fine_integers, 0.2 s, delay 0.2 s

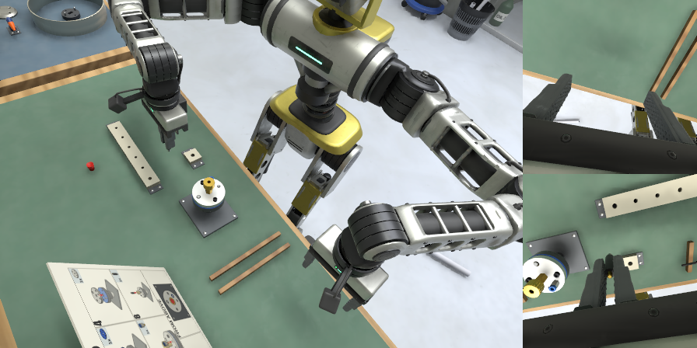R 416 -125 155, 1 0 -100, -18 -98 0, 10. L 422 331 173, 0 0 -100, -10 -100 0, 90. Base. Camera 699 308 756, -50 -31 -81, -67 73 14
41597,-12471,15547,31273,-2848,83,1046,42229,33060,17272,-31355,1518,-56,8977,0,0,0

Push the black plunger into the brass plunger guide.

41177,-3350,18773,31306,-2833,84,0,42227,33072,17238,-31363,1518,-56,8977,3,0,0
